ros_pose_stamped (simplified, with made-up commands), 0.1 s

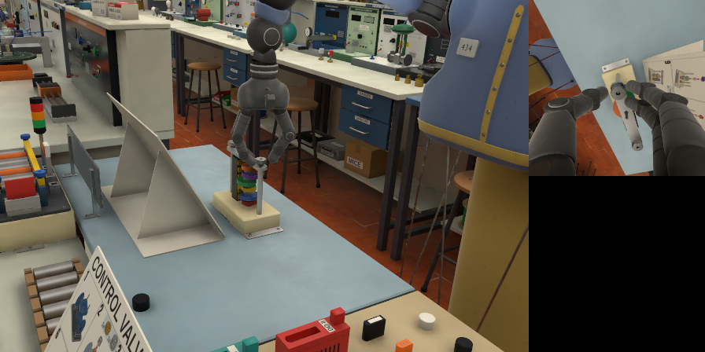R 665 -146 187, -1 0 -100, 92 -38 -1, 28, tips 0 -26 176, 15 25 178, -15 25 178. Base. Camera 1208 801 567, -47 -80 -37, -87 49 3
pose: {position: {x: 0.6651, y: -0.1464, z: 0.1867}, orientation: {x: -0.831, y: -0.556, z: 0.001, w: 0.003}}
gripper: {position: 0.0280}
thumb: {thumb_x: 0.0000, thumb_y: -0.0259, thumb_z: 0.1761}
index: {index_x: 0.0152, index_y: 0.0246, index_z: 0.1780}
middle: {middle_x: -0.0152, middle_y: 0.0246, middle_z: 0.1780}
base: {forward: 0.0000, left: 0.0000, turn_left: 0.000}

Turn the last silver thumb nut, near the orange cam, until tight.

pose: {position: {x: 0.6653, y: -0.1465, z: 0.1869}, orientation: {x: -0.833, y: -0.554, z: 0.003, w: 0.002}}
gripper: {position: 0.0190}
thumb: {thumb_x: 0.0000, thumb_y: -0.0219, thumb_z: 0.1761}
index: {index_x: 0.0152, index_y: 0.0196, index_z: 0.1780}
middle: {middle_x: -0.0152, middle_y: 0.0197, middle_z: 0.1780}
